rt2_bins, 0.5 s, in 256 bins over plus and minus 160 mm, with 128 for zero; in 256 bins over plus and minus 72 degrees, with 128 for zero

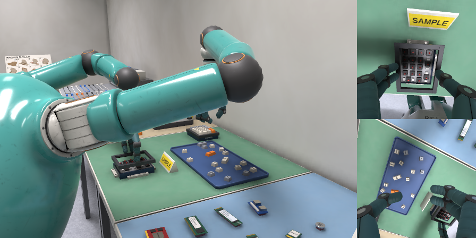R 488 -273 172, 0 0 -100, -100 -6 0, 51, tips 0 -35 132, 12 33 133, -12 33 133. L 342 -66 62, 0 -1 -100, -40 -92 1, 75, tips 0 47 146, 12 -45 147, -12 -45 147. Base. Camera -238 -799 417, 71 65 -26, 67 -74 -3

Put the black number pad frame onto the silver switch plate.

0 128 128 128 128 128 128 152 128 128 128 128 128 128 128 128 128 129 130 124 128 128 127 134 128 128 128 128 128 128 128 128 128 128 128 128
